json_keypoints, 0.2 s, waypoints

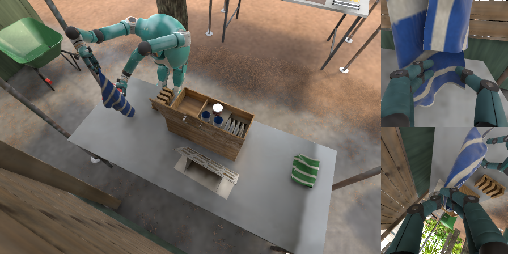R 660 -83 495, 32 59 -74, -79 -27 -56, 0, tips 0 -3 145, 12 -1 145, -12 4 147. L 639 -80 193, 97 15 -20, 15 -99 -1, 41, tips 0 30 145, 12 -29 146, -12 -29 146. Base. Camera 1235 861 1382, -43 -23 -87, -42 91 -3
{"right": {"points": [621.6, -153.6, 584.4, 667.9, -80.2, 500.9, 652.2, -85.6, 489.8], "thumb": [0.0, -3.1, 144.5], "index": [11.5, -0.6, 145.2], "middle": [-11.5, 3.8, 147.1]}, "left": {"points": [523.1, -97.5, 216.2, 644.0, -110.4, 192.6, 634.9, -49.6, 192.9], "thumb": [0.0, 29.8, 145.2], "index": [11.5, -28.9, 146.4], "middle": [-11.5, -28.6, 146.3]}, "base": [0.0, 0.0, 0.000]}

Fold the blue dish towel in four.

{"right": {"points": [621.5, -153.6, 584.5, 667.9, -80.2, 501.2, 652.1, -85.7, 489.9], "thumb": [0.0, 23.5, 126.4], "index": [11.5, -20.3, 133.2], "middle": [-11.5, -20.4, 133.0]}, "left": {"points": [522.5, -95.2, 217.1, 643.0, -110.2, 192.3, 635.0, -49.1, 193.1], "thumb": [0.0, 29.0, 145.1], "index": [11.5, -28.4, 146.1], "middle": [-11.5, -27.9, 146.2]}, "base": [0.0, 0.1, 0.000]}
